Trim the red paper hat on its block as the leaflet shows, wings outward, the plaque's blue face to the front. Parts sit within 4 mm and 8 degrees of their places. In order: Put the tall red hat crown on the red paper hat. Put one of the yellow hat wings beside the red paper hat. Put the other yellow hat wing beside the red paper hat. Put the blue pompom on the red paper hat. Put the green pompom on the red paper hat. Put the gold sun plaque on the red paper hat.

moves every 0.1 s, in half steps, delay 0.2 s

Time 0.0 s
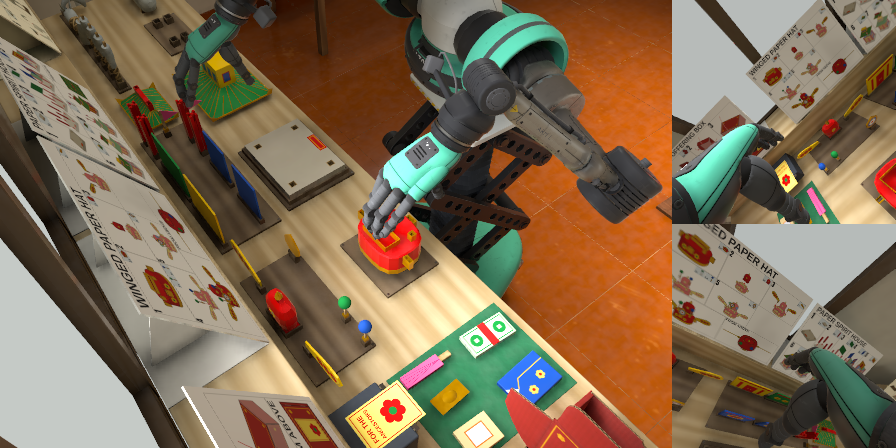C551 R436670467500600501409500459096t515488623i521606624m504606625r487607622l472604602e463657555 L515670394500600501591500540096t515512623i521394624m504394625r487393622l472396602e600677406

hold
B499502501
B496508505
B492516510
R507498496 B488524515
B484531519
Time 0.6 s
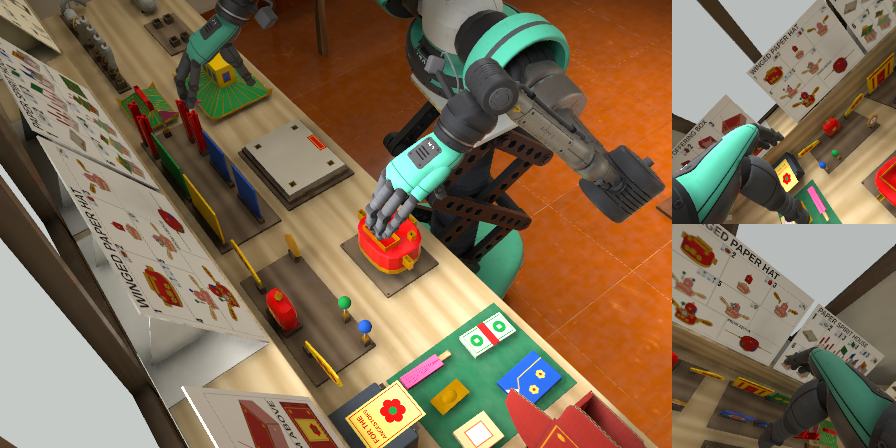C551 R440670463501600500410501457096t515488623i521606624m504606625r487607622l472604602e465657551 L520670391501600500591499542096t515512623i521394624m504394625r487393622l472396602e604677404

L507500496 B481537522
B479541524
B478542526
B477542526
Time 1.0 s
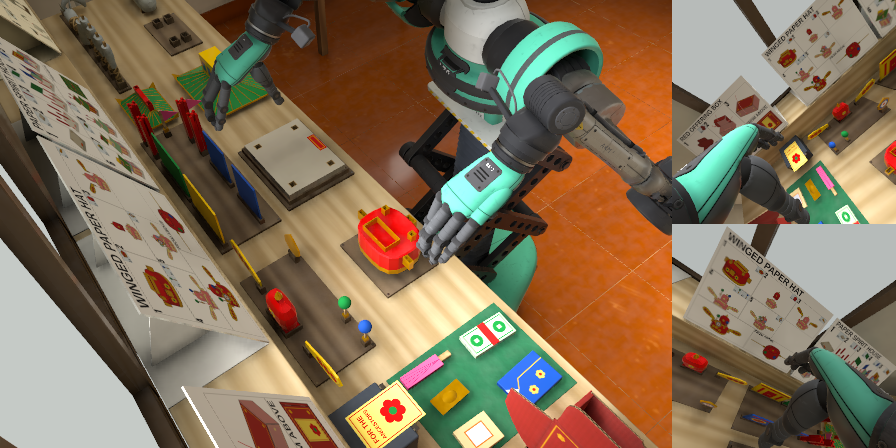C551 R459670444500600501412501452096t515488623i521606624m504606625r487607622l472604602e476657536 L543670377500600501588499548096t515512623i521394624m504394625r487393622l472396602e624677397

B478541525
B480538523
B483533520
B487526516
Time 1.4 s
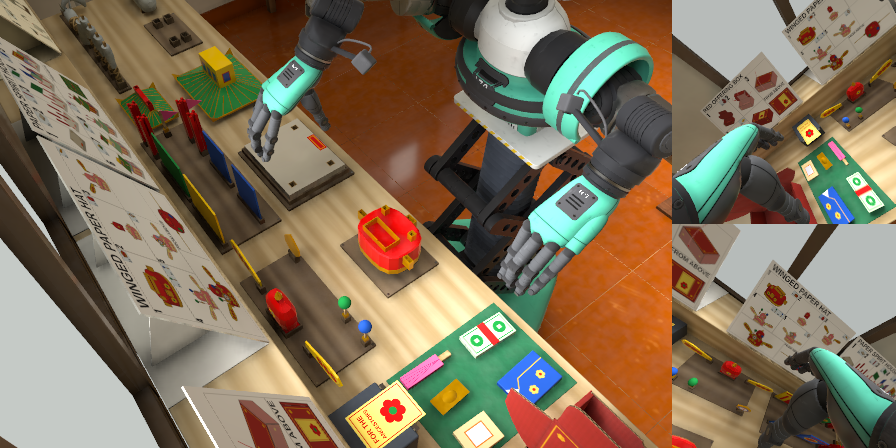C551 R480669426500600501416500446096t515488623i521606624m504606625r487607622l472604602e491657519 L568670365500600501584500553096t515512623i521394624m504394625r487393622l472396602e648677390

B491519512
B495510507
hold
hold
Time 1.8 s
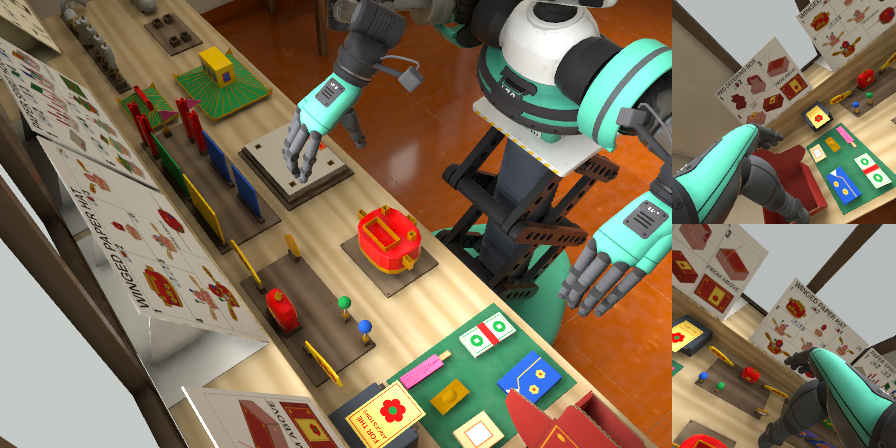C551 R489669419500600501417500444096t515488623i521606624m504606625r487607622l472604602e499657510 L579670360500600501583500556096t515512623i521394624m504394625r487393622l472396602e660677388

hold
hold
hold
hold
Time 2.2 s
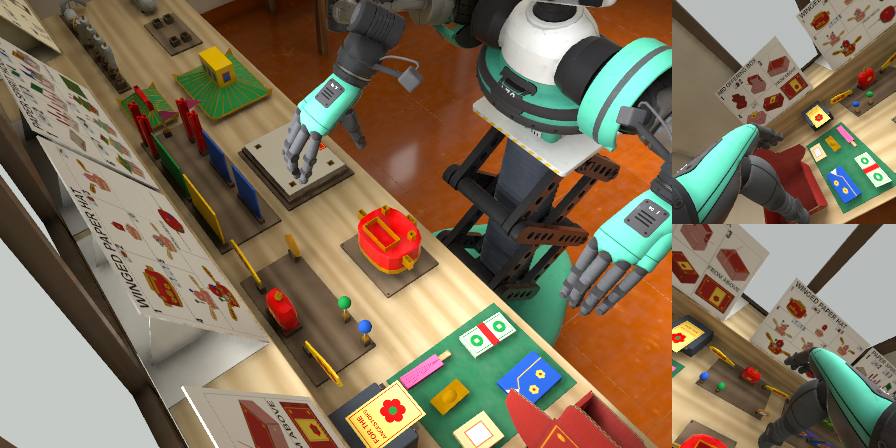C551 R488670420500600501417501444096t515488623i521606624m504606625r487607622l472604602e499657510 L578670361500600501583499556096t515512623i521394624m504394625r487393622l472396602e660677388

Lr500503501
Li501500500m501500500r500525500l501510505
Li502500500m502500500r501555484l504540505
Li502500500r502558458l507562483
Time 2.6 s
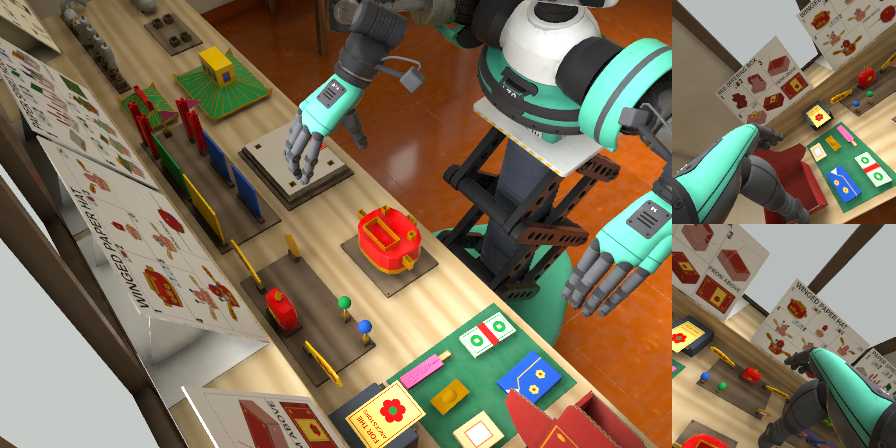C551 R488670420500600501417501444096t515488623i521606624m504606625r487607622l472604602e499657510 L578670361500600501583499556096t515512623i522395624m505394625r487411623l472403606e660677388

Lr502536447l506550456
Ll503522457
Ll500501478
Lr500499497l501500494
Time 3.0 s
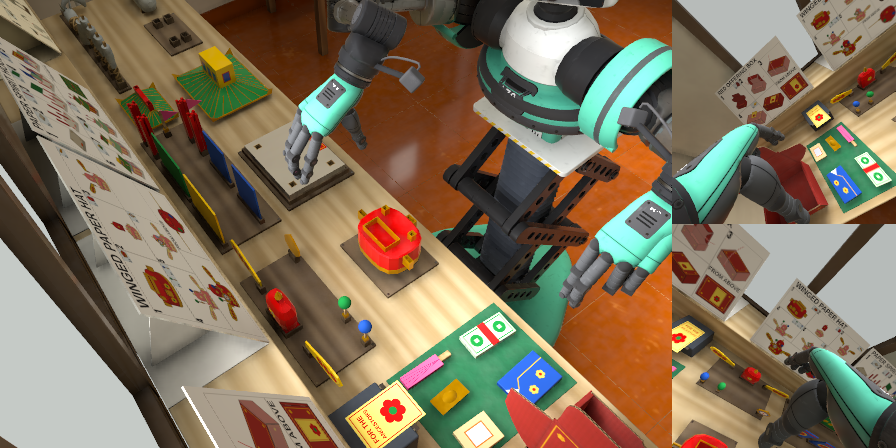C551 R488670420500600501417501444096t515488623i521606624m504606625r487607622l472604602e499657510 L578670361500600501583500556096t515512623i523394624m506394625r490460568l479462565e660677388

Lr500500499l501500498
Rr500498500
Ri501500500m501500500r500475500l501490505 Ll500500498
Ri502500500m502500500r501445484l504460505 Ll500500498
Ri502500500r502442458l507438483
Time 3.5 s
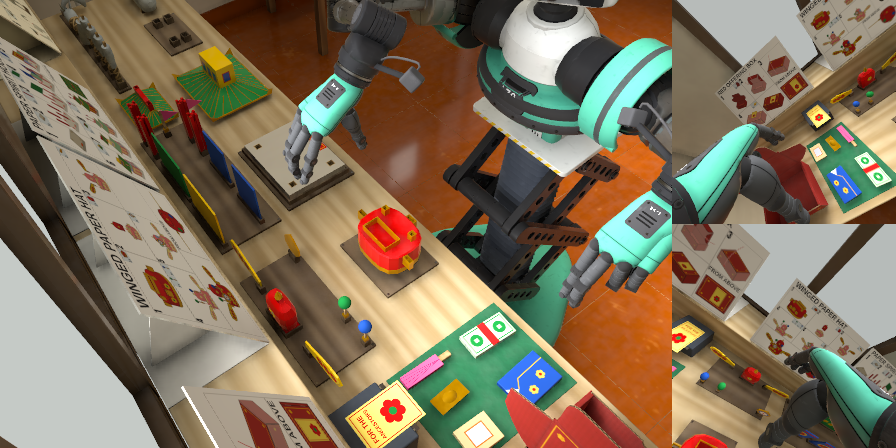C551 R488670420500600501417501444096t515488623i522605624m505606625r487589622l472597606e499657510 L578670361500600501583499556096t515512623i523394624m506394625r490460566l479461561e660677388

Rr502464447l506450456 Ll500500499
Rl503478457
Rl500499478
Rr500501497l501500494
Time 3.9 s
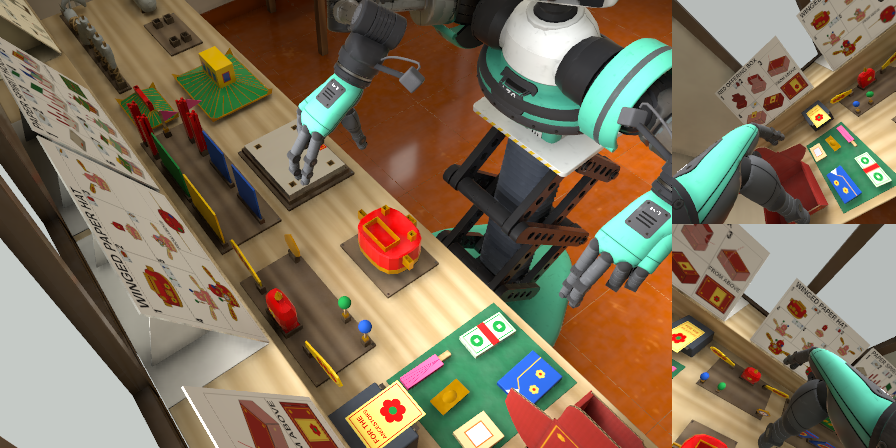C551 R488670420500600501417501444096t515488623i523606624m506606625r490540570l479538569e499657510 L578670361500600501583499556096t515512623i523394624m506394625r490460566l478461560e660677388

R500496500t500503501i500494501m500497500r500500499l500500496 L500496500t500497501i500506501m500503500
R500488500t500509501i500488501m500491500 L500486500t500491501i500512501m500509500
R499476499t500512501i501486501m500488500e506476500 L494476503t500488501i501514501m500512500
R486464492t500512500i501488500m500488500e517462497 L476468511499500501500t500488500i501512500m500512500
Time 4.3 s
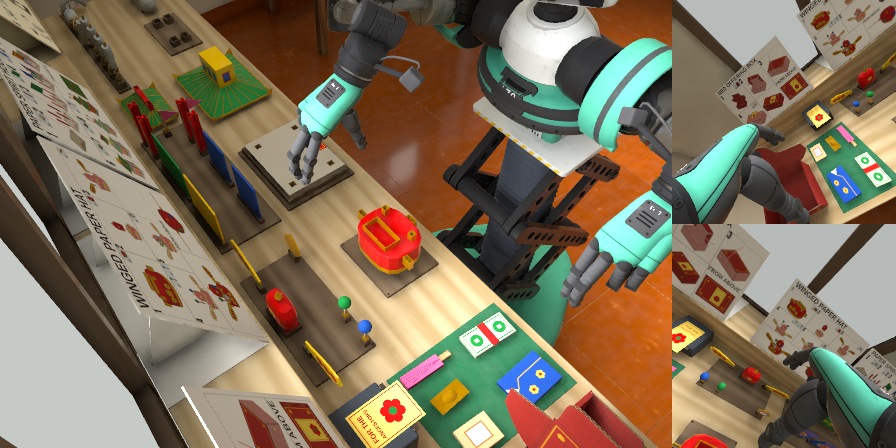C551 R488669419500600501417501444094t515492624i523598625m506602625r490540566l478539561e499657510 L578669361500600501583499556094t515508624i523402625m506398625r490460566l478461560e660676388

R470464483499500501500t500511500i500489500m500488500 L454472520t500489500i500511500m500512500
R454506470497500503500t500511500i500496500m500488500 L427502528497500503500t500487500i500511500m500512500
R445552462t500507500i500496500m501495500 L409534530496498504500t500486500i500511500m500512500
R446592464497500503500t500501500i500499500m501500500 L406568530497500506500t500488500i500512500m500512500
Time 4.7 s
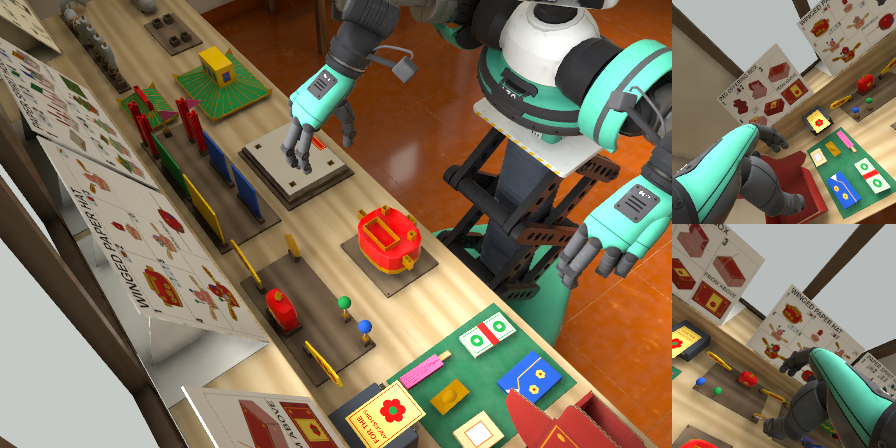C551 R481666415499600500417499444061t515508624i524585626m506585625r490540566l478539560e502652508 L567666365499600499583501556058t515490624i524419626m506416625r490460566l478461560e661661390

R454602468t500510499i499493499m500496499r500500498l501501498 L416582528497500506500t500490500i500512500m500512500
R462606473496500504500t500502500i500499500m500497500r501500500l501500499 L429590526497500506500t500491500i500506500m500512500
R465606476t500510500i500495500m500494500r500500499l501500499 L439592525t500491500i500506500m500505500
R467608477496500504500t500497500i500502500m500500501r500500501l500500501 L457586517499500504500t500497500m500505500
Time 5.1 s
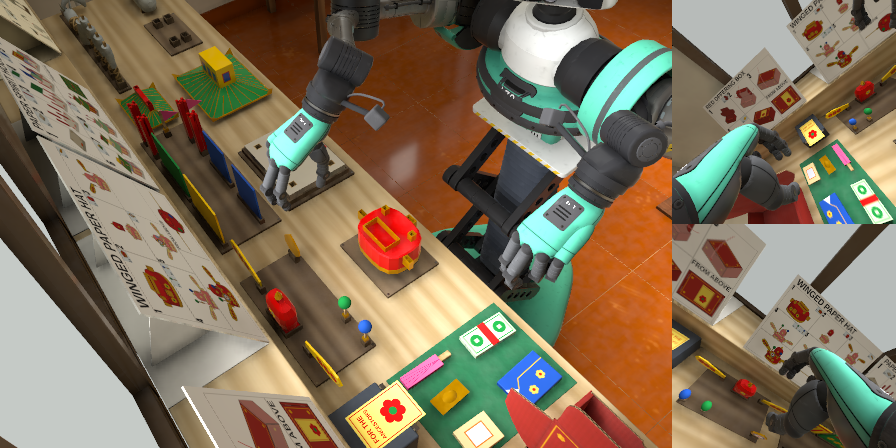C551 R473683409498600499417498444051t515515624i523580625m506582625r490540565l479539559e500661506 L553680369497600498582503556033t515479624i524431626m506429625r490460566l478461560e657653390

R467608477i500502500m500501500 L475574509t500496500
R467608477497500503500 L490552505t500497499i500503499m500503499r500500499l500499499
R470606477497500503500 L499532501t501487497i499506498m500506498r500500497l501499498
R471604478497500503500 L500514500t500498500i500501500m500501500r501500500l501500500
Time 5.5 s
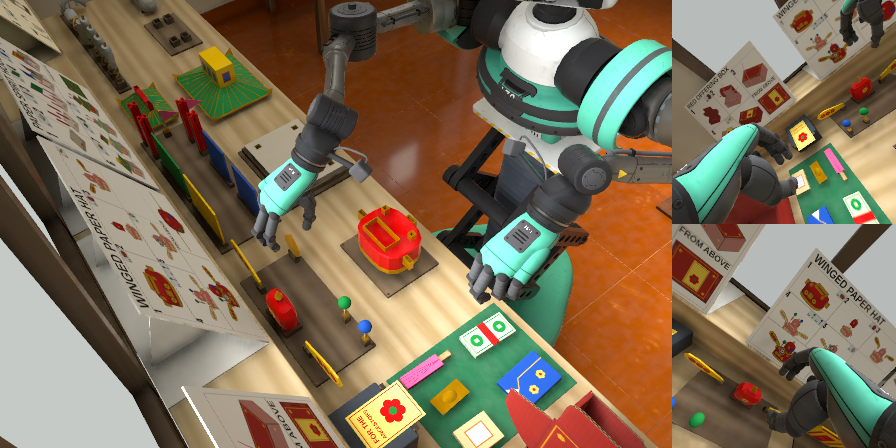C551 R466705405496600497418495444054t515512624i524582625m506582625r490540566l479539560e499670504 L547695372496600497582505557023t515473624i524435625m506434625r490460566l478461560e654653389

R471598481497500503500 Lt500502501i500498501m500499501r500500501
R475584485
R481568488 Li500498500
R491546492
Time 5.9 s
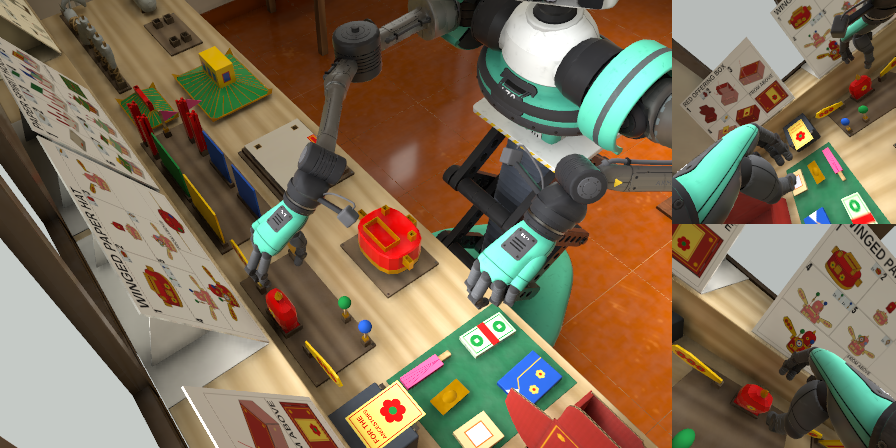C551 R460725401495600497418494443055t515512624i524582625m506582625r490540566l479539560e502679500 L547697372496600497582505557020t515471624i524436626m506435625r490460566l479461560e654654389

R496528496 L501500501
R500512500
hold
hold
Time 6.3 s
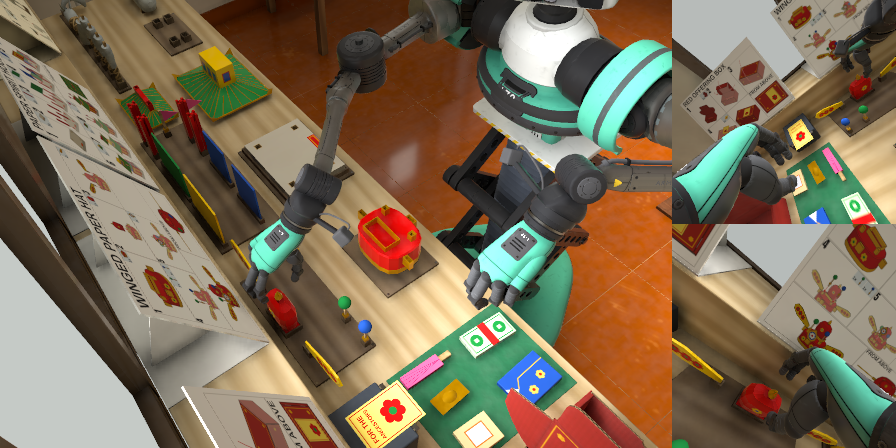C551 R459732400494600496418493443055t515512624i524582625m506582625r490540566l479539560e503682499 L547697372496600497582505557021t515471624i524435625m506435625r490460566l479461560e654654389

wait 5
R500498500
hold
hold
hold
R499506499
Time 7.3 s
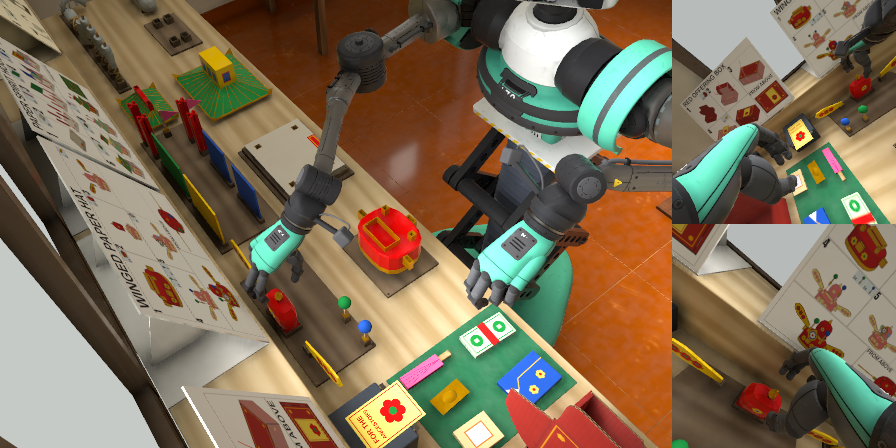C551 R459731400494600496418493444055t515512624i524582625m506582625r490540566l479539560e503682499 L547697372496600497582505557021t515471624i524435625m506435625r490460566l479461560e654654389

R497518497
R497538497
R497552497501500501500
R499560499
R500554500
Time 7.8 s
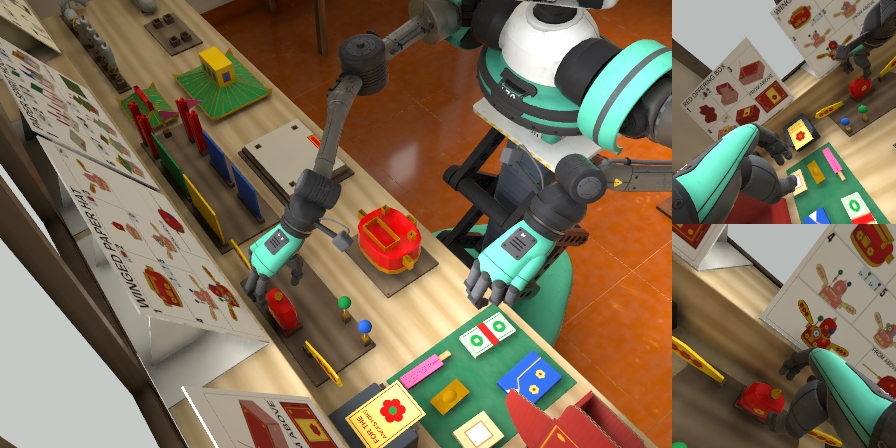C551 R459738399494600496418493443055t515512624i524582625m506582625r490540566l479539560e505685497 L547697372496600497582505557021t515471624i524435625m506435625r490460566l479461560e654654389

R499540501500500500500
R500524500
R500512500
hold
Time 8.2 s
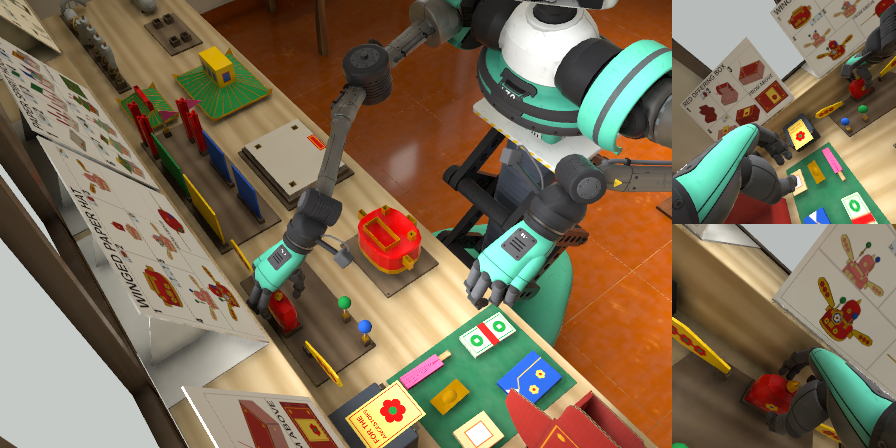C551 R458746399494600497418493443055t515512624i524582625m506582625r490540566l479539560e506689496 L547697372496600497582505557021t515471624i524435625m506435625r490460566l479461560e654654389

hold
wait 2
Rt500506500i500495500m500495500
hold
Ri500495500m500495500
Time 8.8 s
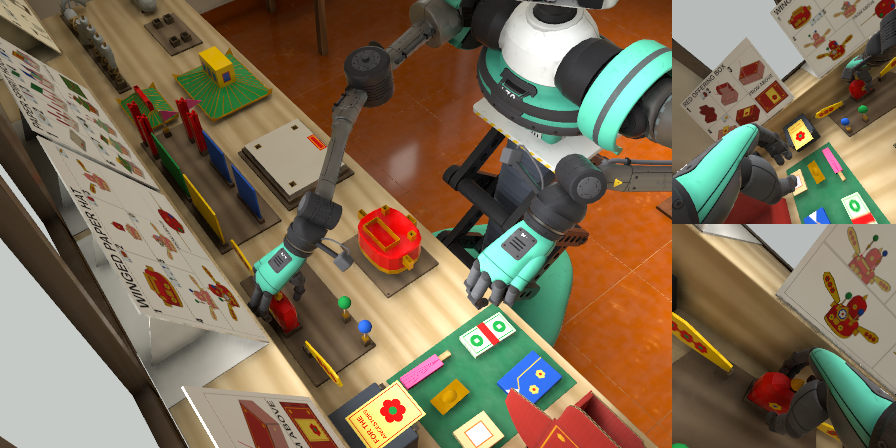C551 R458747399494600497418493443055t515512624i524582625m506582625r490540566l479539560e507689496 L547697372496600497582505557021t515471624i524435625m506435625r490460566l479461560e654654389

Rt500504500i500495500m500495500
Ri500495500m500495500
Rt500503500i500495500m500495500
Rt500503500i500495500m500495500
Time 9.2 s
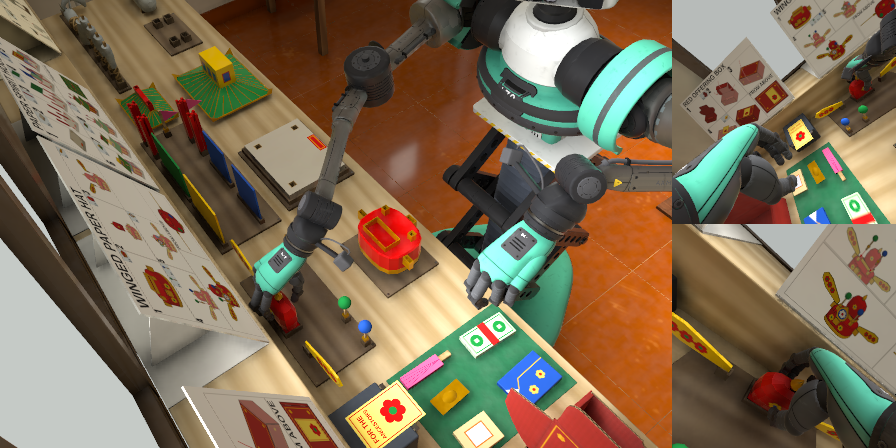C551 R458747399494600497418493443040t515519624i524574625m506574625r490540566l479539560e507689496 L547697372496600497582505557021t515471624i524435625m506435625r490460566l479461560e654654389

Rt500504500i500495500m500495500
Rt500501500i500499500m500499500
Rt500506499i500498499m500498499r500500499l500500499
R501500501t500509499i500497499m500497499r500500497l501500497
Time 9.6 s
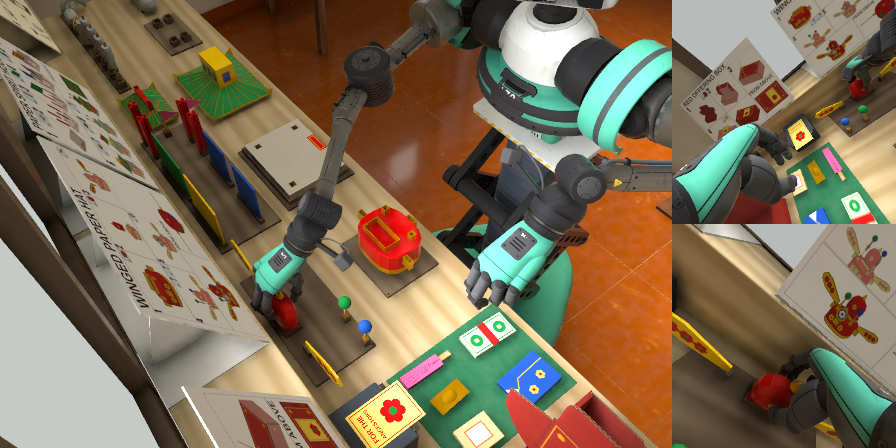C551 R458747399494600497418493443036t515520624i524571626m506571625r490540566l478539560e507689496 L547697372496600497582505557021t515471624i524435625m506435625r490460566l479461560e654654389

hold
R501494501t501509499i499495500m500495499r500500497l501501497
R500486500i499495499r500500497l501500497
R500474500r500500497l500500498
R500462500r500500497l500500498
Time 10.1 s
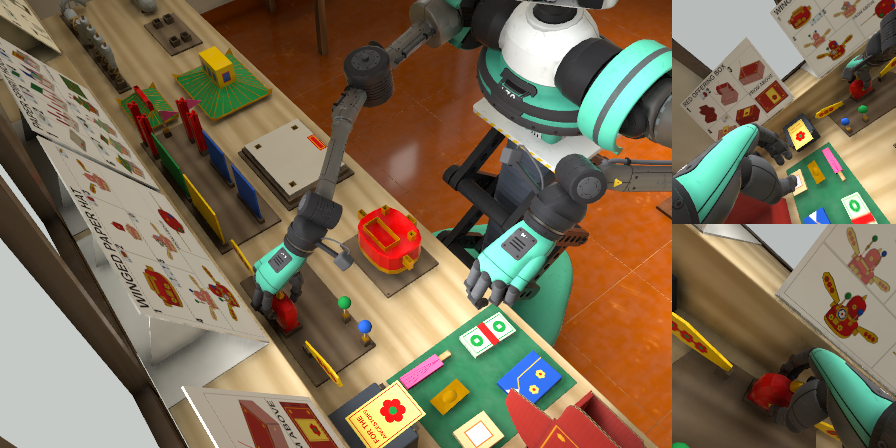C551 R459747399494600497418493443035t515521624i524571626m507571625r490540563l479540556e506688496 L547697372496600497582505557021t515471624i524435625m506435625r490460566l479461560e654654389

R512454508e486488517
R528448520501500499500r500501497l500501498
R548446537
R567446549503500497500
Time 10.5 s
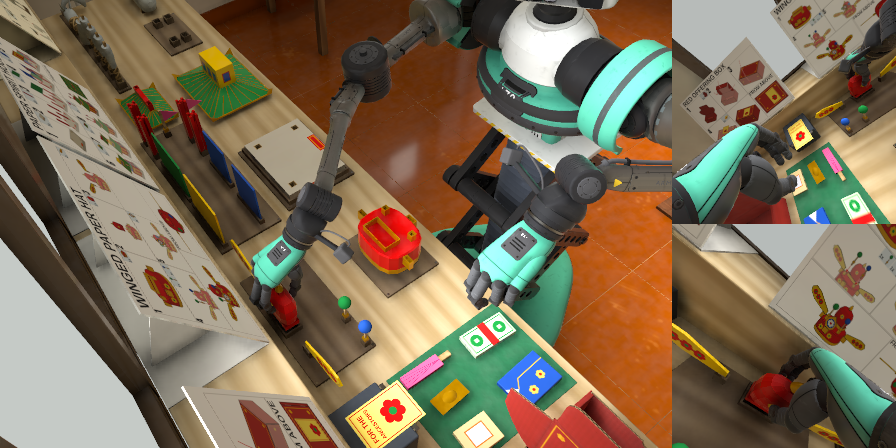C551 R461738401494600497418493443034t515521625i523570625m507570625r490540559l479540553e503686500 L547696372496600497582505557021t515471624i524435625m506435625r490460566l479461560e654653389

R578448554r500501498l500501498
R581450557503500494500
R581452557
R583454558505500494500t500509498r499502499
